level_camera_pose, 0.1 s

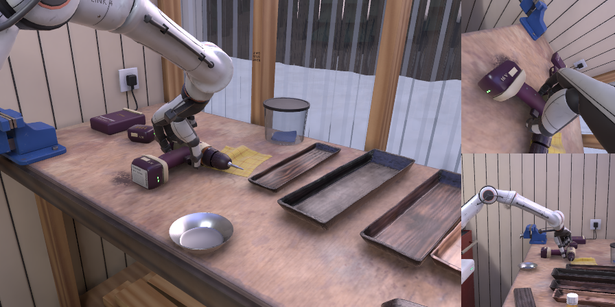R -123 370 871, 15 96 24, -78 -3 62, 45, tips 22 21 177, 22 112 178, 9 62 97, -14 58 85, -31 57 77. Camera 398, 0 38 92, 100 0 0
R469592468515596524422497562045t500500500i500500500m500500500r500500500l500500500

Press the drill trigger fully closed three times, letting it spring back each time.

R469593468515596524422497562045i500501500m500500507r500499506l501499505
